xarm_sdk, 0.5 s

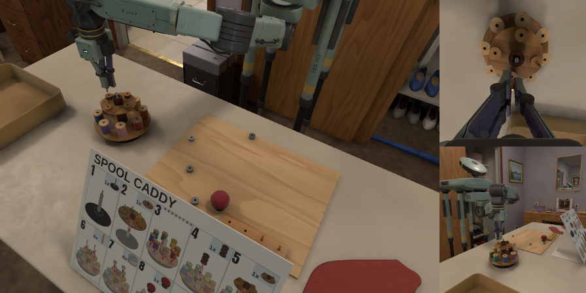R 694 -324 167, 0 0 -100, 99 17 0, 3. Base. Camera 1168 325 709, -60 -32 -73, -52 85 5
arm.set_servo_cartesian([694.3, -324.4, 166.5, -179.9, -0.2, 99.7])
arm.set_gripper_position(24)
base.move(0.0, 0.0, 0.0)

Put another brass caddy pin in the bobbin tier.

arm.set_servo_cartesian([692.5, -323.4, 161.8, -179.9, 0.0, 99.7])
arm.set_gripper_position(0)
